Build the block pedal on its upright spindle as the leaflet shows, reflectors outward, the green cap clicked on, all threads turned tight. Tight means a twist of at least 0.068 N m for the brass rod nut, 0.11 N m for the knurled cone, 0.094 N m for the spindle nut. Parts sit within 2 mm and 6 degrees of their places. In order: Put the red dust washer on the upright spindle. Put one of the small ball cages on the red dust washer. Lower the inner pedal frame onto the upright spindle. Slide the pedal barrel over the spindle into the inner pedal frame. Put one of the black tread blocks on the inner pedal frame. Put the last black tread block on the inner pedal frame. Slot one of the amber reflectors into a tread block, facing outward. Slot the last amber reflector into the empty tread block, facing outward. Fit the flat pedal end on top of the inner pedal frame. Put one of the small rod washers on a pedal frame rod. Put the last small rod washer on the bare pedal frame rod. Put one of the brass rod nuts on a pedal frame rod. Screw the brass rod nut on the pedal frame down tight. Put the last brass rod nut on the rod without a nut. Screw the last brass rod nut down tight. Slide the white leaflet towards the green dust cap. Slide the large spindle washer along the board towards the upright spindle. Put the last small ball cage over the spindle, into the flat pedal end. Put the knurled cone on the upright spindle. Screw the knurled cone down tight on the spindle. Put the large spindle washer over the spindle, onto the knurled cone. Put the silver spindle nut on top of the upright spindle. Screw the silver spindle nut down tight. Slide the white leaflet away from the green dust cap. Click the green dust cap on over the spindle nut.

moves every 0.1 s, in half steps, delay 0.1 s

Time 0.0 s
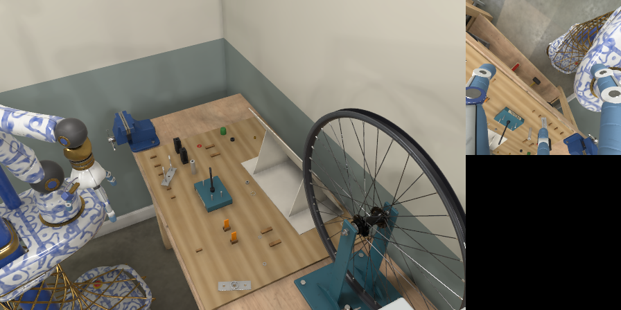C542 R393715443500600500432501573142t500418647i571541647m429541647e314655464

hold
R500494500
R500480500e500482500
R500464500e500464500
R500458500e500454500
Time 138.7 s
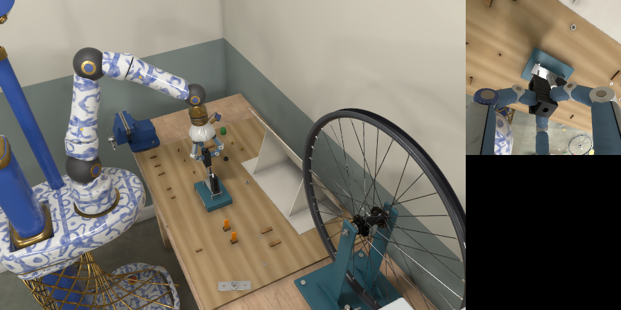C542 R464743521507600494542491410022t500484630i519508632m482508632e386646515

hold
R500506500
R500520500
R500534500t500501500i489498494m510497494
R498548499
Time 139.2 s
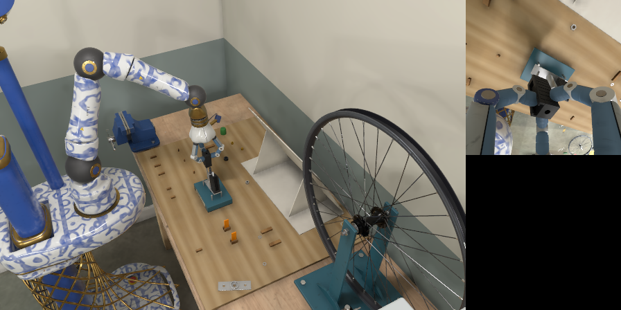C542 R464745521507600494542491410021t500485629i519508632m482508632e387646516

R499554502t500500501i490497495m509497495
R498554504
R496550503
R497546501
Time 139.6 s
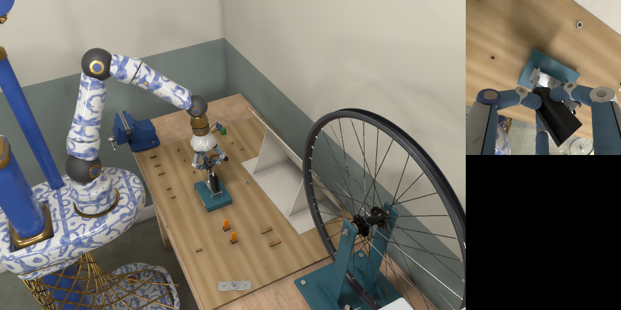C542 R464755521507600494542492410017t500491621i519507632m482508632e391649520

R498540499t500494509
R499532497t500492513
hold
hold
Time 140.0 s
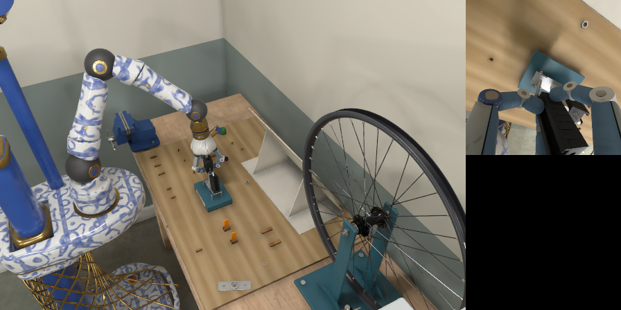C542 R464758521507600495542492410016t500492620i519507632m482508632e392650521

R501520498
R501526498t500493510
R501530498
R502530496
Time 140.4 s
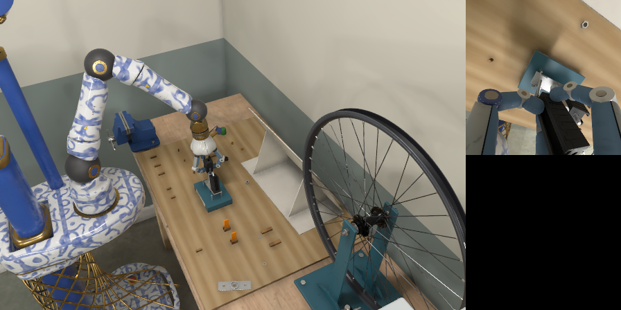C542 R463758521507600495542492410016t500492619i519507632m482508632e392650521

R504500500500500500500
Rt500492513
Rt500493509
R498510499t500495507
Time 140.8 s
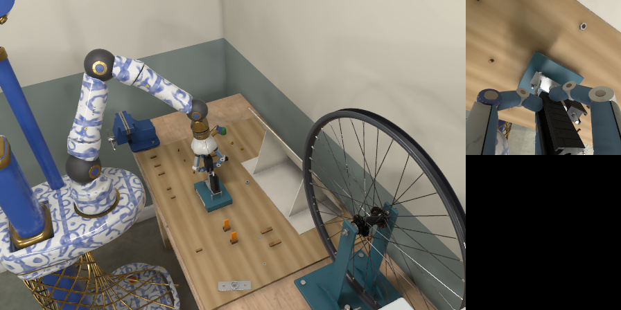C542 R464757521507600496542493409017t500490623i519506632m482507632e392649520

hold
hold
R498506499
R498504499
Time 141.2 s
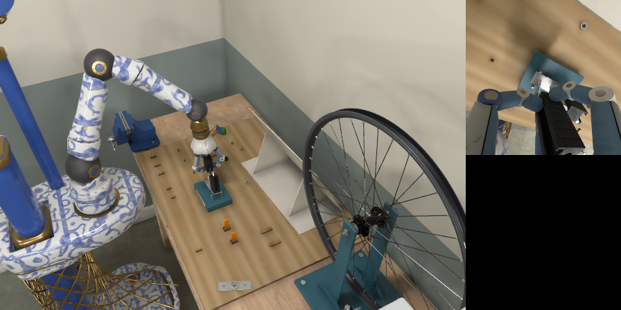C542 R464757521507600496542493409017t500491623i519506632m482507632e392649520

R497504501
R496504500
hold
R499502502
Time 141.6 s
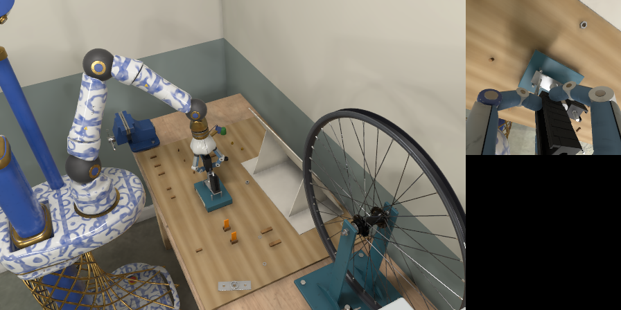C542 R463757521508600496542493409017t500490624i519506632m482507632e391649520

R501502503
R503504504
R504504505
R503502504
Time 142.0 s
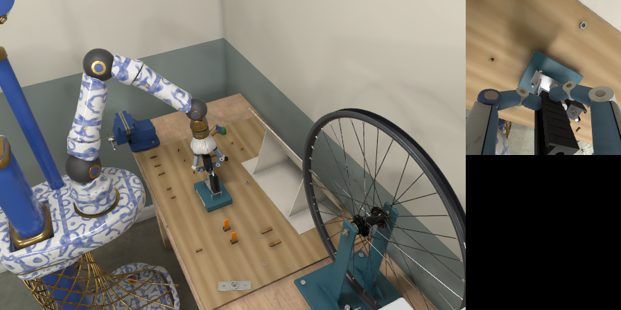C542 R464756521507600495542493409017t500490625i519506632m482507632e391649520

R503502504
hold
hold
hold
